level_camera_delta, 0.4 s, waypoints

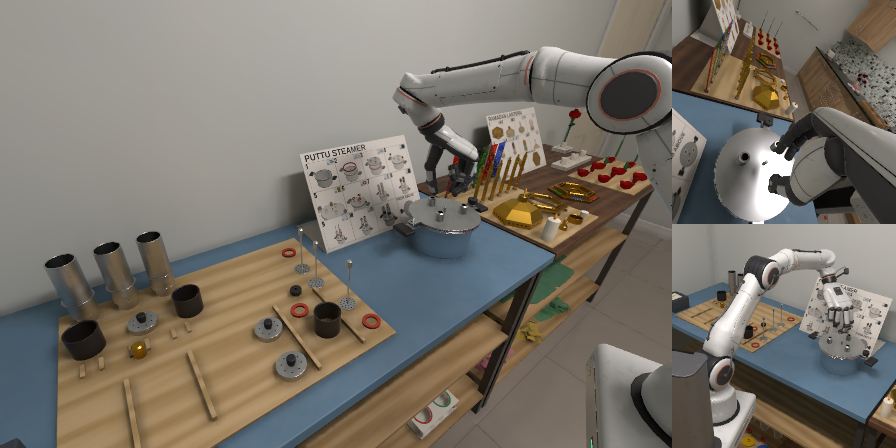R 316 376 853, 0 100 1, 99 0 14, 36, tips 21 38 176, 34 95 178, 9 95 178, -14 57 93, -30 55 84. Base. Camera 571, 1 50 86, 100 -2 0

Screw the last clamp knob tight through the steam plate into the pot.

R438495462500454501500t500500500r500500500l500500500 B500500500
